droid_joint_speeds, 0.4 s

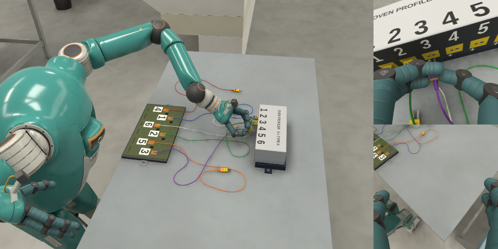R joints -42 47 106 133 -41 86 -113, 187 -404 268, 63 43 -64, 54 -84 -3, 126, tips 0 -75 146, 12 74 147, -12 74 147. L joints 109 56 -99 101 -149 48 -17, 678 108 45, 78 -16 -60, -38 -89 -25, 1, tips 0 12 131, 12 1 127, -12 -15 133. Torso joints 420. Base. Camera 508 -937 923, -4 78 -63, 100 1 -5

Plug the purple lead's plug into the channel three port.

[0.00, 0.00, 0.00, 0.00, 0.00, 0.00, 0.00, 0.00, 0.000, 0.000, 0.000, 0.000, 0.000, 0.000, 0.000, 0.000, 0.000, 0.02, -0.05, 0.00, -0.08, 0.06, 0.03, -0.03, 1.00, 0.000, 0.000, 0.000, 0.000, 0.000, 0.000, 0.000, 0.000, 0.000, 0.000, 0.000, 0.000, 0.000]
